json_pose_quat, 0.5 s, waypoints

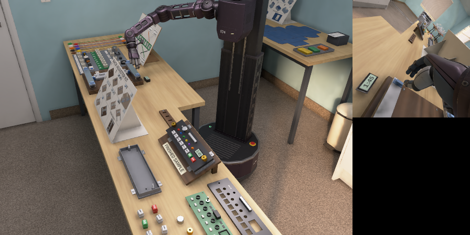R 431 -457 883, 4 4 -100, 55 83 6, 13, tips 13 26 104, 20 52 106, 6 53 105, -9 33 55, -18 33 50. Base. Camera 1734 843 1707, -66 -50 -55, -60 80 0
{"arm": {"position": [0.431, -0.457, 0.883], "rotation": [0.015, 0.290, 0.957, 0.025], "gripper": 0.013, "thumb": [0.013, 0.026, 0.104], "index": [0.020, 0.052, 0.106], "middle": [0.006, 0.053, 0.105], "ring": [-0.009, 0.033, 0.055], "little": [-0.018, 0.033, 0.050]}, "base": [0.000, 0.000, 0.000]}

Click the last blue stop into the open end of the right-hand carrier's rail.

{"arm": {"position": [0.424, -0.421, 0.942], "gripper": 0.081, "thumb": [0.013, -0.010, 0.104], "index": [0.020, 0.088, 0.105], "middle": [0.005, 0.089, 0.105]}}
